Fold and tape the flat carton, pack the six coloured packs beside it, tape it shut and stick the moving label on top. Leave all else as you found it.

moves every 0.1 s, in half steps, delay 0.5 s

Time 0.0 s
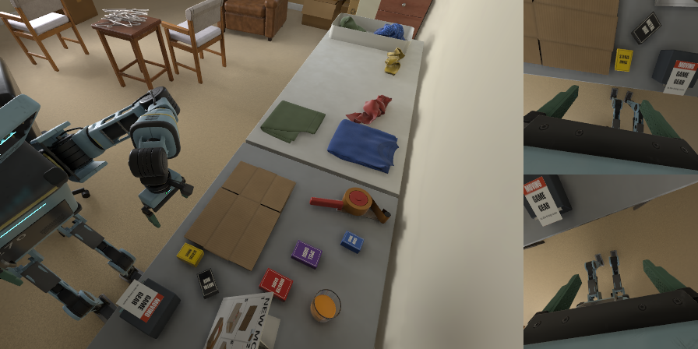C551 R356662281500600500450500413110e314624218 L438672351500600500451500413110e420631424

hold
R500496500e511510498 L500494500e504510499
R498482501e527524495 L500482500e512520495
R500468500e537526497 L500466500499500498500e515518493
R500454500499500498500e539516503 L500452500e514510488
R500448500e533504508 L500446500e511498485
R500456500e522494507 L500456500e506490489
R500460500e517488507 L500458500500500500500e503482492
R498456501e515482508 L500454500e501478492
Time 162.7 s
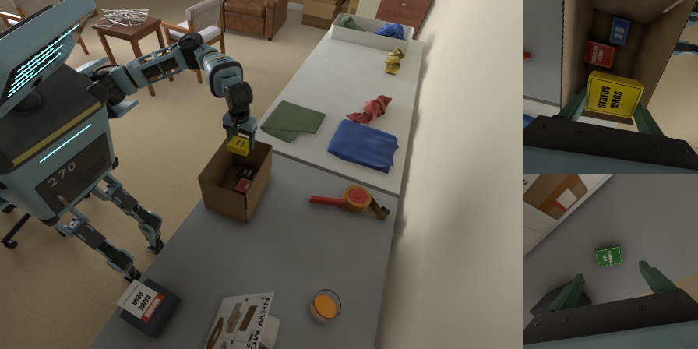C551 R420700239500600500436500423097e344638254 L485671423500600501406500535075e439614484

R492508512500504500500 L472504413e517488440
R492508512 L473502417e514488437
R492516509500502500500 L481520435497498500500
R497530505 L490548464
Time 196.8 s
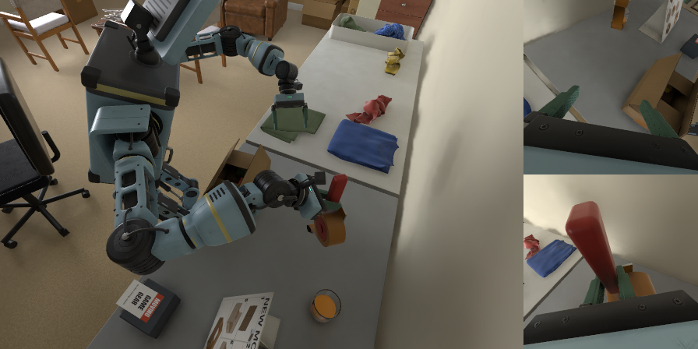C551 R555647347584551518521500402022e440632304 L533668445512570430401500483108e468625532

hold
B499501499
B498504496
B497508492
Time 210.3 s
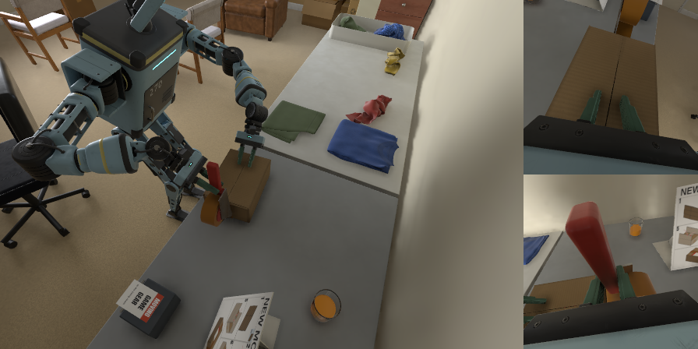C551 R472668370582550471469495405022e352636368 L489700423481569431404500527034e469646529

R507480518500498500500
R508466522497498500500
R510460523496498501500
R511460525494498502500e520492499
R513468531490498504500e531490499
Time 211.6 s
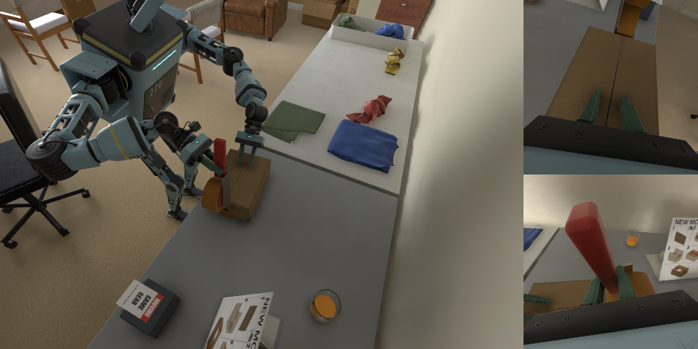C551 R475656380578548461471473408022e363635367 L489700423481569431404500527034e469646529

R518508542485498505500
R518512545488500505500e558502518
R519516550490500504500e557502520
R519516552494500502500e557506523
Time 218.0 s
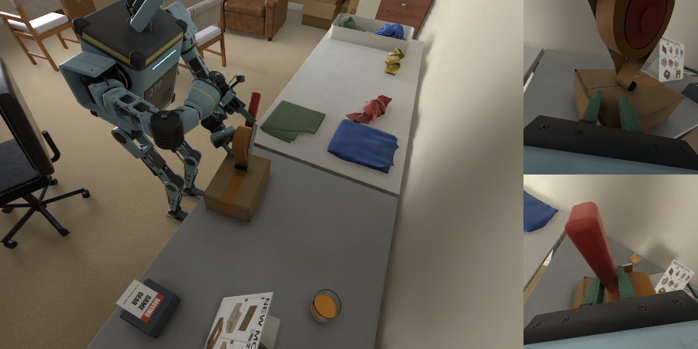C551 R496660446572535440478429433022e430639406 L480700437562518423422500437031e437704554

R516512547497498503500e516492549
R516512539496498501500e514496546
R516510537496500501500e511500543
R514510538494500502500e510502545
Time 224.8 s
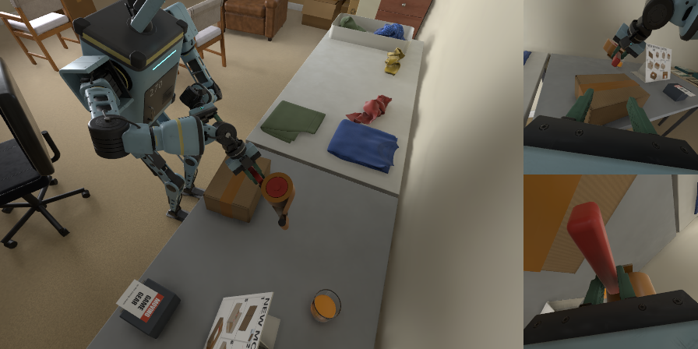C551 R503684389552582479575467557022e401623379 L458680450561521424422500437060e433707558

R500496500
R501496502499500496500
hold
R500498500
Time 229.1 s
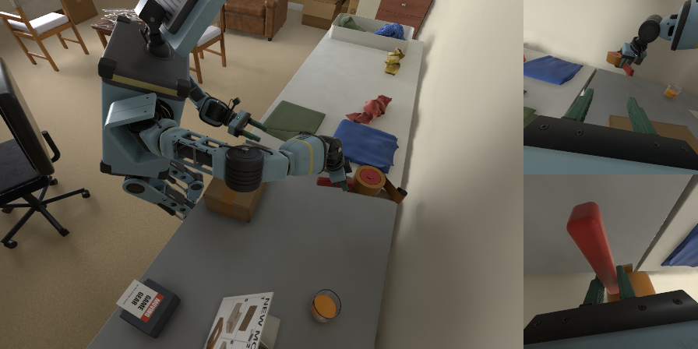C551 R582691394549587495510500600022e492625355 L505677443591521463462500407060e433706524

R498504501
R501536504
R504574507
R505592509
R505590509500498497500
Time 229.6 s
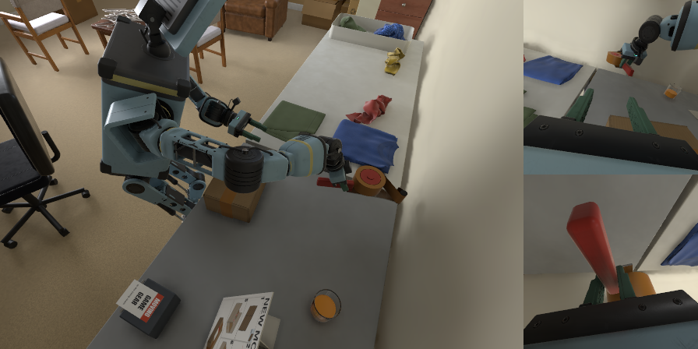C551 R583691394550587495510500600022e492625355 L505677443591521463462500407060e433706524

R502586506e515540527
R500578503
R498556501
R499532498
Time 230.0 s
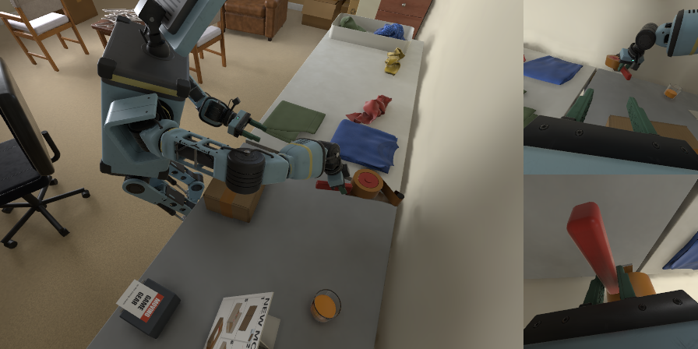C551 R583700395550587495510500600022e493629357 L505677443591521463463500407060e433706524

R502508499
hold
hold
R500498500
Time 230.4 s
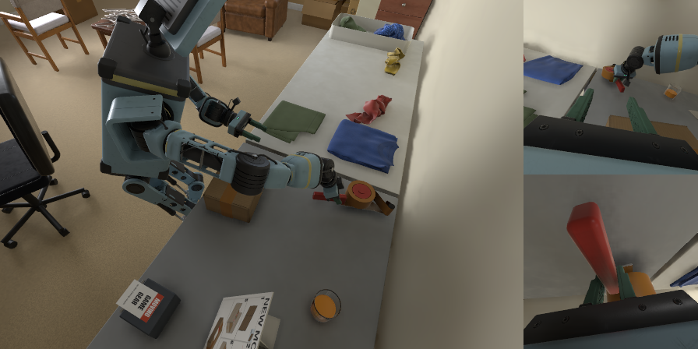C551 R583719396550587496509500600022e496639362 L505677443591521463463500407060e433706524

R500500500498500501528
hold
hold
hold
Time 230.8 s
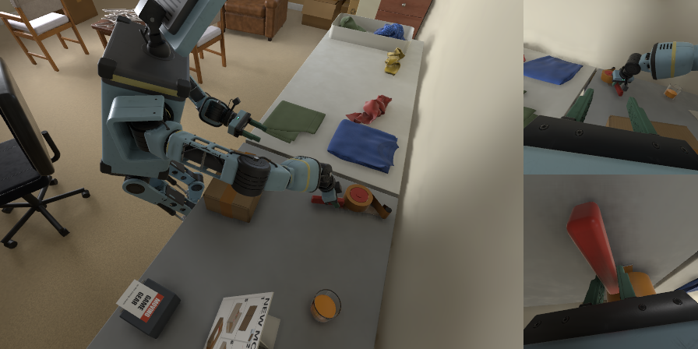C551 R583724396550587496509500600022e496641363 L505676443591521463462500407060e433706524

hold
hold
R480460501502500499504
R461422504502502499500 L500500503500500500494
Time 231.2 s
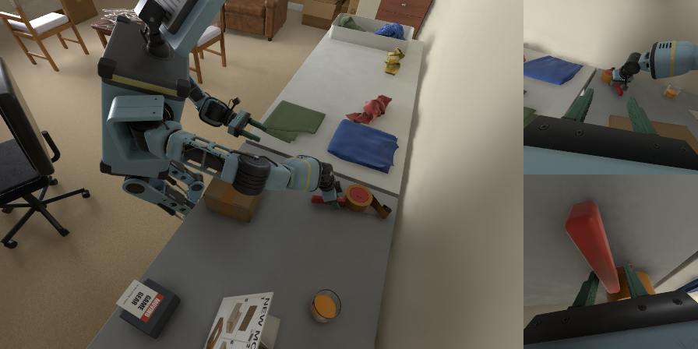C551 R583724396549587495509500600050e496641364 L505677443591521463462500407060e433706524

R454410502506506495500 L499498511500496506500
R453430498512510492490 L498500528499492514480
R460452487527520485500 L499500557496484530500
R463472479539530477492 L498502581496476541481
R464484473544532475500 L496500593495472546500e516492481
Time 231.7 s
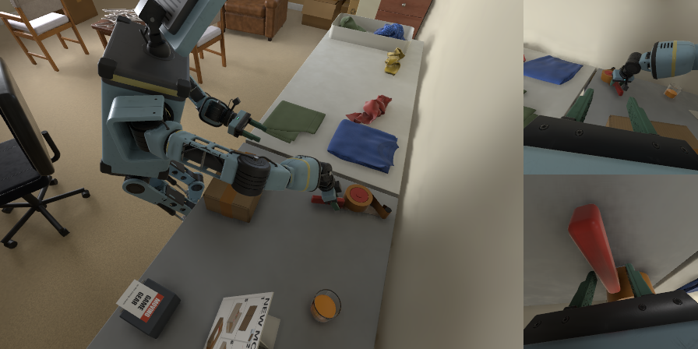C551 R582721396550587495509500600054e496639361 L506677443591521463463500407060e433707524

R465484475543528476500 L495500592495472546500e527486485
R477490486527518485500 L496500556496482530500e537478513
L499500520499494511500e547470542
L501500504e548462556
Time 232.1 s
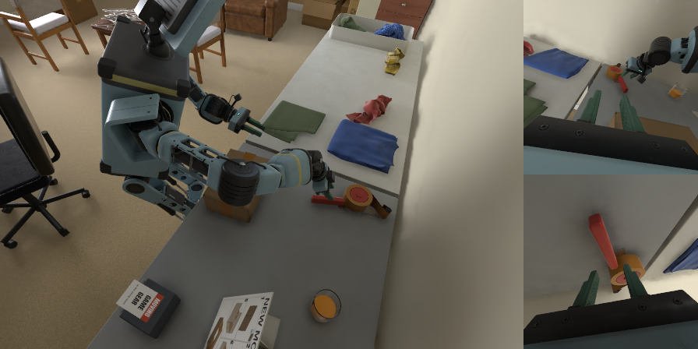C551 R572705395556583500518489598044e488632347 L505677450590531469469495405034e433707523

R503500500500500500500 Le548456556
Le546452553
L500500497e543450550
Le542444546
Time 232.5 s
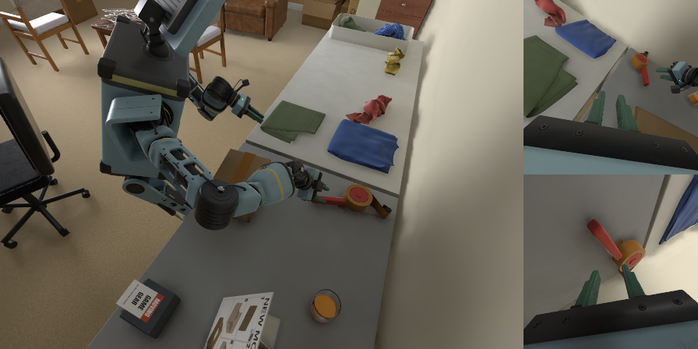C551 R566702390569572509532459585039e476636334 L504676466582555482489485402021e438704522

Le541442544
L499500498e538440541
Le536438535
L499500498e533434532
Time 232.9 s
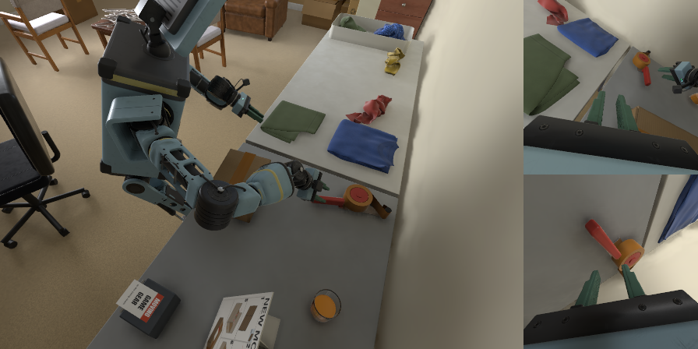C551 R566702391569571509532458585039e476636334 L504677467581556483490485402021e448695534

Le531432529
L499500498500502500500e529430525
Le528428520
Le526426517
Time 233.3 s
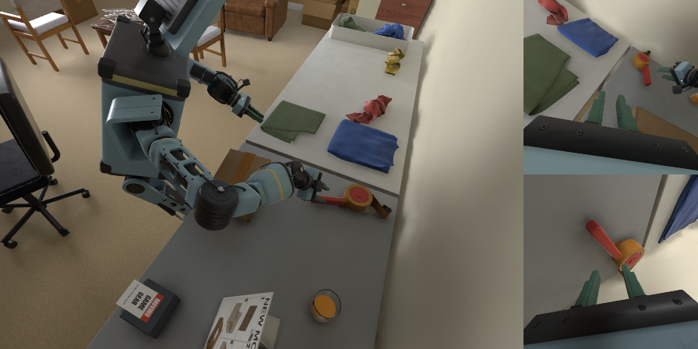C551 R566702391569571509532458585039e476636334 L504677467581556484491485402021e457683543

L499500498e523424512
Le519422507
Le517422504
L500500500e516420500
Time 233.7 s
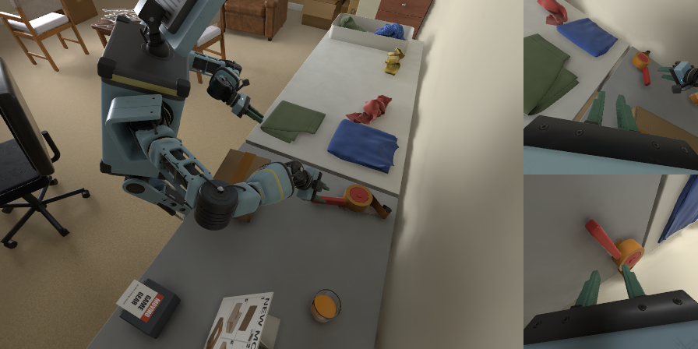C551 R566702391569571509532458585039e476636334 L504677467582555483490485402021e464668549

R496502498503502500500 L498502504501500504500e511422501
R485492489519510491500 L498500541500490521500e492440528
R470486478538518483500 L495500583497478539500e470464563
R461484476544518480500 L487498604495472546500e457478582
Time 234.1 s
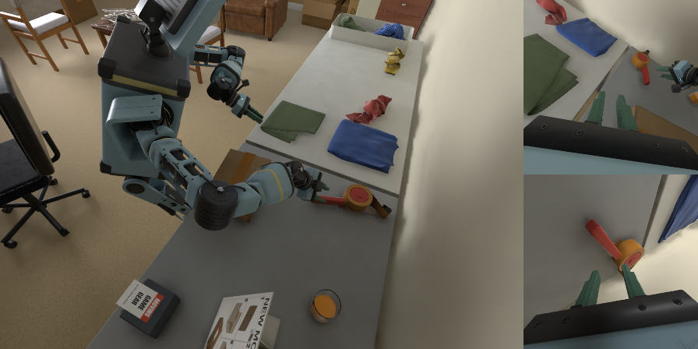C551 R566702391569571509532458585039e476636334 L504677467582555483490485402021e469652552

R462482477544514483500 L478496606495474546500e450482580
R465484478542510487500 L470498606495474544500e445484577
R466486479539506490500 L464498602497476542500e442486571
R466488479536504493500 L459496602497476542500e438488566
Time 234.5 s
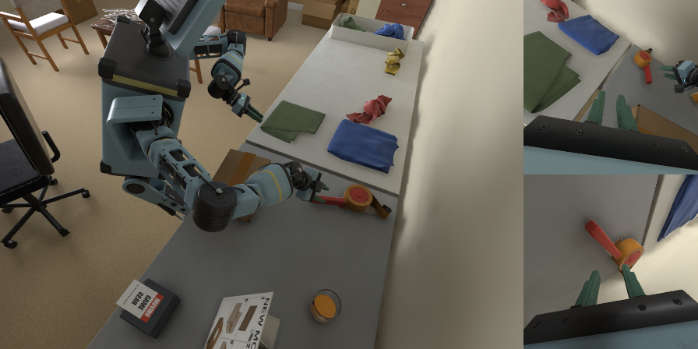C551 R565702390571569511534452581039e474637332 L504677471579560486494484401021e470636554

R465488478533502495500 L454496603497476542500e433490566
R463486479531498499500 L450496601497476542500
R463488479530496504500 L448496598497476542500
R463488479528496505500 L448492595497474542500
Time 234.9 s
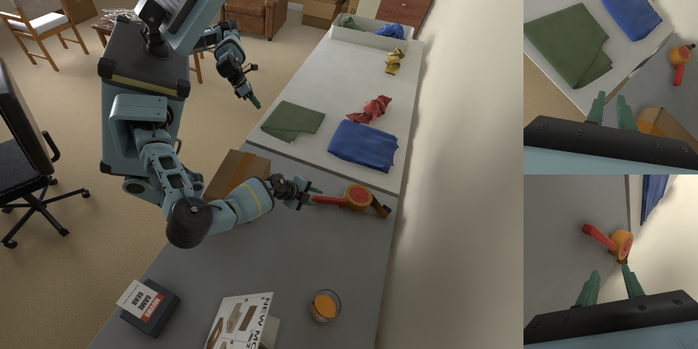C551 R557698385581554522535425557039e460639323 L499676493556583496520482404021e459632571

R465490480526496506500 L448494593497476542500
R475494487518496506500 L466496561498484528500
R490498495 L487500522
L500500503503500503500
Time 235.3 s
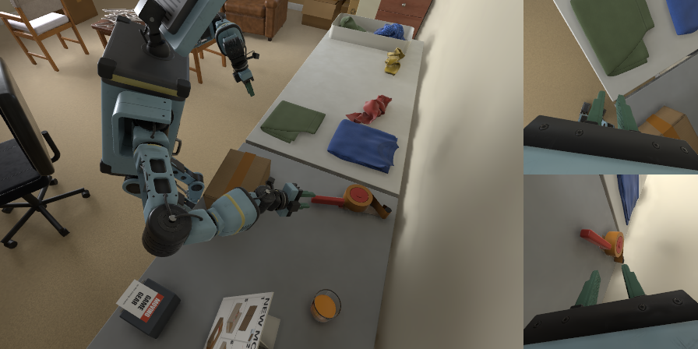C551 R549695380583545534533412535039e448638317 L489675515528596500542488410021e445629585

hold
hold
B499500495
B497501486
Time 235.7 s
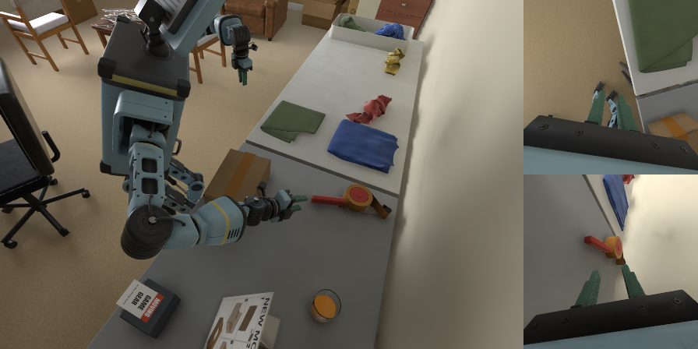C551 R542693376580540544535409520039e440635314 L479673533502600499558498418021e432630593

B495502475
B492502466
L498500501 B490502456
B489503447
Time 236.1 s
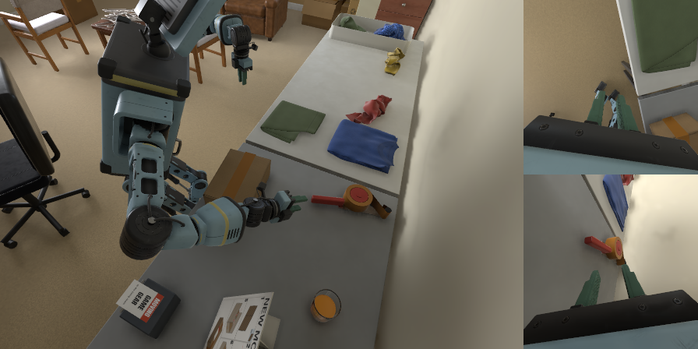C551 R542693376580540544535409520039e440635314 L479673533500600500558500418021e433630593

B487504439
B486505433
B485505428
B484505424
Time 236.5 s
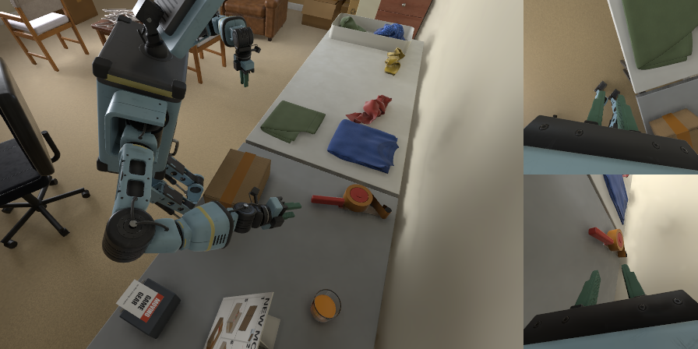C551 R534693366583541538537409517039e428635312 L482674527500600500552500415021e440630590

B483505422
B483505421
B483505420
B484505423
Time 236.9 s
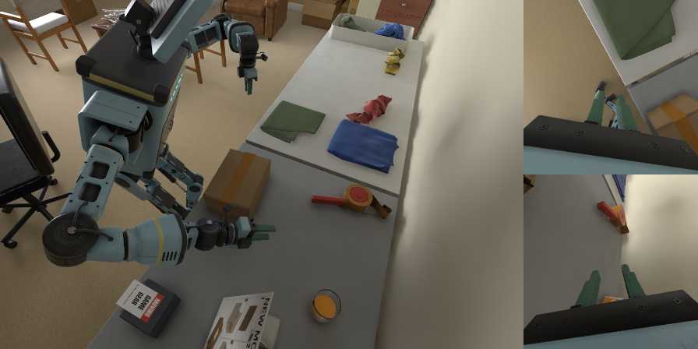C551 R510693343588540523539409510039e396635309 L488673511500600500536500407021e458630581

B485505426
B486505431
B487504438
B488503444
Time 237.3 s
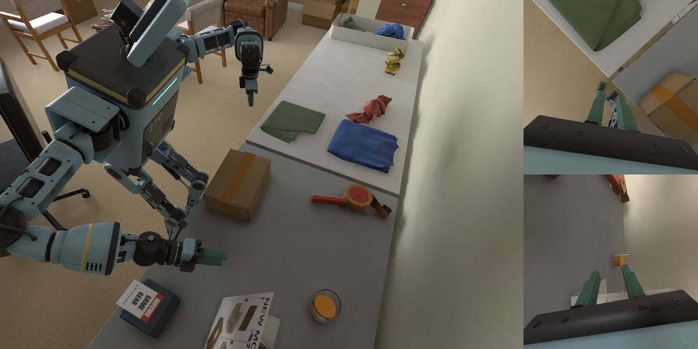C551 R473693320591540502540409501039e354635313 L491673488500600500513500401021e478630563

B490503453
B492502463
B494502473
B496501483
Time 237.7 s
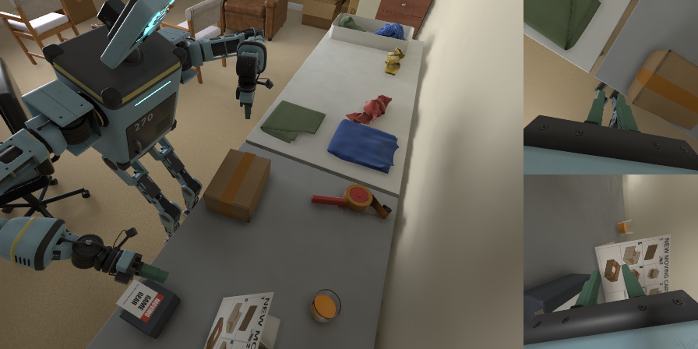C551 R435693307590540481539408492039e317635327 L489673467500600500491500400021e493630543

hold
hold
hold
hold
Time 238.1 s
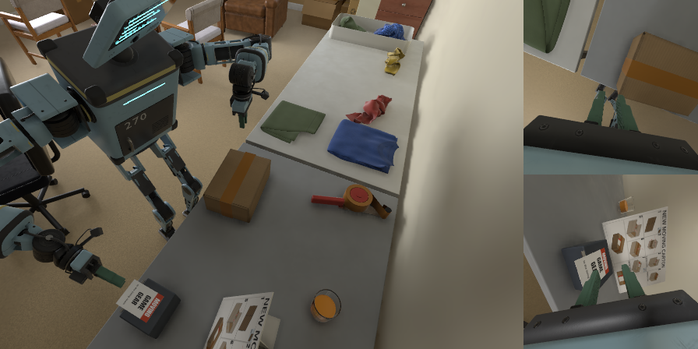C551 R407693303586540468538408486039e294635340 L485673454500600500476500403021e500630528

hold
hold
R497512500499502498497
R496524501498504494500
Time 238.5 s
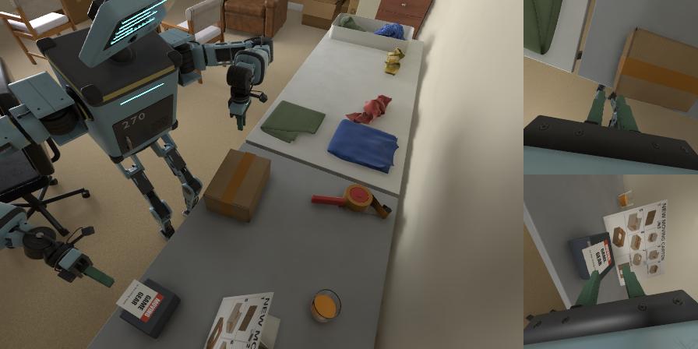C551 R402693303585540466537409485039e290635343 L484673451500600500473500404021e501630525

R495526504496504493500
R497524505495502491500
R495526504495502491500
R495526504498504491500
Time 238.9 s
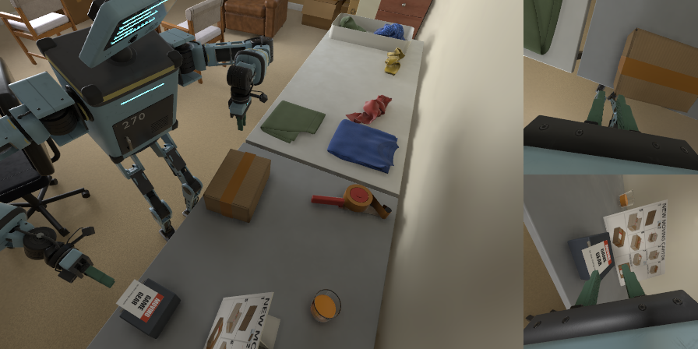C551 R402693303585540466537409485039e290635343 L484673451500600500473500404021e501630525

R500526503498504491497
R511530498495502491500
R523530490496502493500
R537524484499502496500
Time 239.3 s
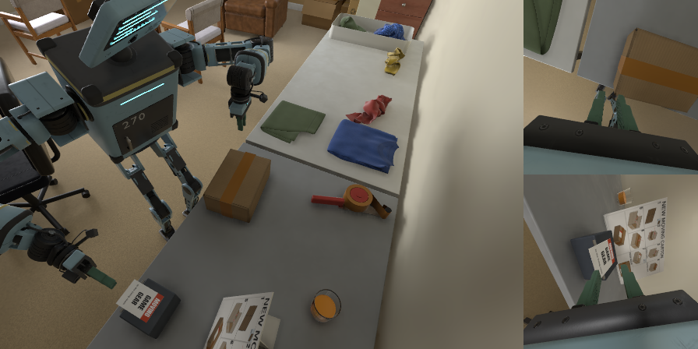C551 R401698303586535463532406487036e291637342 L484673451500600500473500404021e501630525

R537512481
R522506489
R505502496500500500497
hold
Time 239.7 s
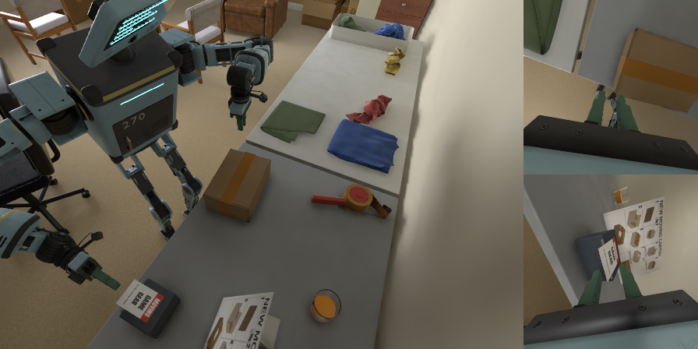C551 R402703304587528460525404489033e295639340 L484673451500600500473500404021e501630525

R498500501500500500468
hold
R500500500
hold
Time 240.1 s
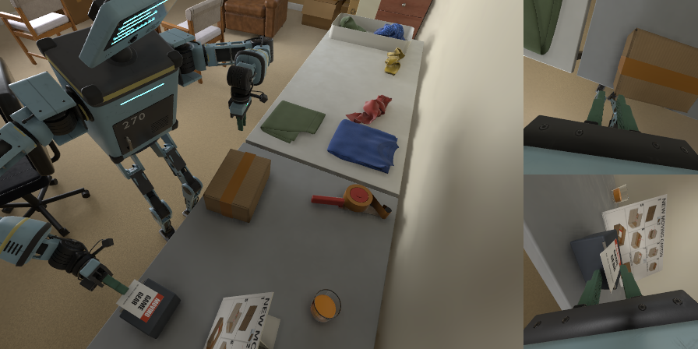C551 R409707301588526459523403489033e302643336 L484674451500600500473500404021e501630525

hold
hold
R498488501
R497470503
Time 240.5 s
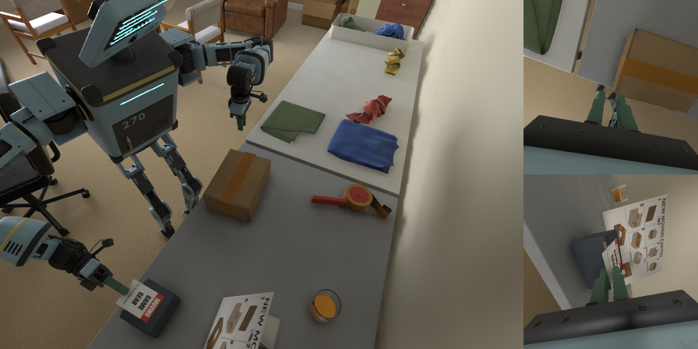C551 R408707301588526459523403489002e302643336 L484673451500600500473500404021e501630525

R497454503
R498446501
R499440498500500503500
R499434498502500506500
